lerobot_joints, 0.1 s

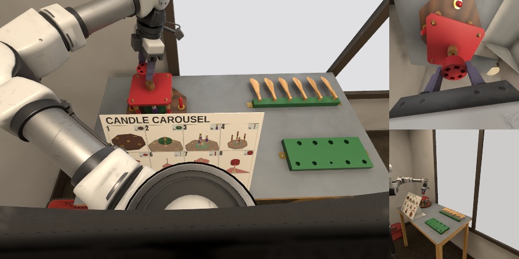R joints -60 105 92 101 83 103 23, 711 141 227, -14 29 -95, -89 -46 -1, 53. Torso joints 662. Base. Head -2 60. Camera 237 -2 657, 50 -2 -87, -3 -100 0
{"j1.pos": -59.8, "j2.pos": 105.3, "j3.pos": 91.5, "j4.pos": 100.6, "j5.pos": 82.7, "j6.pos": 102.7, "j7.pos": 23.3, "grip.pos": 49, "t1.pos": 662.4, "forward.pos": 0.0, "left.pos": 0.0, "turn_left.pos": 0.0, "pan.pos": -1.9, "tilt.pos": 60.0}

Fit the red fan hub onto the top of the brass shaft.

{"j1.pos": -59.8, "j2.pos": 104.6, "j3.pos": 92.4, "j4.pos": 100.9, "j5.pos": 83.6, "j6.pos": 101.9, "j7.pos": 23.0, "grip.pos": 40, "t1.pos": 662.4, "forward.pos": -0.1, "left.pos": -0.1, "turn_left.pos": 0.0, "pan.pos": -1.9, "tilt.pos": 60.0}
